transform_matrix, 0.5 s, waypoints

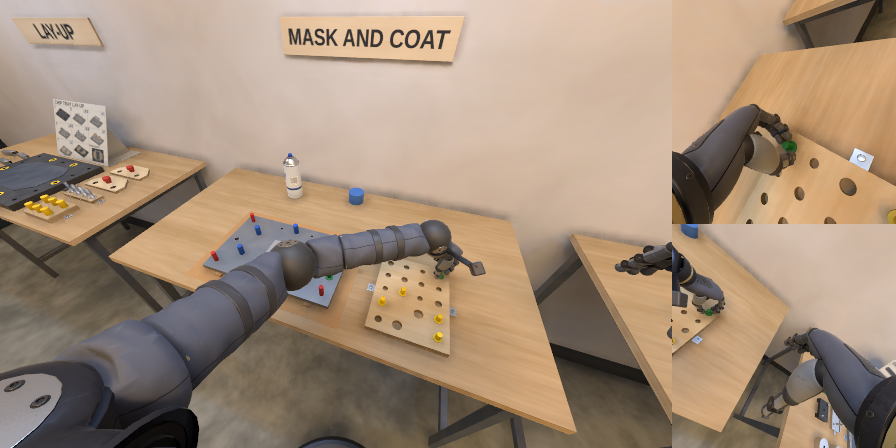R 460 -370 278, 0 0 -100, 100 0 0, 96, tips 15 -12 123, 21 106 124, 4 106 125, -13 107 122, -28 104 102. L 621 -140 41, 0 -1 -100, -81 58 0, 18, tips 16 -30 124, 23 -63 125, 6 -64 125, -10 -41 66, -22 -39 59. Base. Head 18 41. Camera 130 26 594, 71 23 -66, 31 -95 0
right matrix: 0.000 1.000 -0.001 0.460 1.000 0.000 0.000 -0.370 0.000 -0.001 -1.000 0.278; gripper: 0.096; thumb: 0.015 -0.012 0.123; index: 0.021 0.106 0.124; middle: 0.004 0.106 0.125; ring: -0.013 0.107 0.122; little: -0.028 0.104 0.102
left matrix: -0.579 -0.815 -0.002 0.621 -0.815 0.579 -0.007 -0.140 0.007 -0.003 -1.000 0.041; gripper: 0.018; thumb: 0.016 -0.030 0.124; index: 0.023 -0.063 0.125; middle: 0.006 -0.064 0.125; ring: -0.010 -0.041 0.066; little: -0.022 -0.039 0.059
base: 0.000 0.000 0.000
head: 0.311 0.721

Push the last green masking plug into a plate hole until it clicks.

right matrix: 0.000 1.000 0.000 0.460 1.000 0.000 0.000 -0.370 0.000 0.000 -1.000 0.278
left matrix: -0.579 -0.815 -0.002 0.621 -0.815 0.579 -0.007 -0.140 0.007 -0.002 -1.000 0.039; gripper: 0.004; thumb: 0.015 -0.037 0.124; index: 0.023 -0.058 0.125; middle: 0.006 -0.058 0.126; little: -0.021 -0.039 0.058
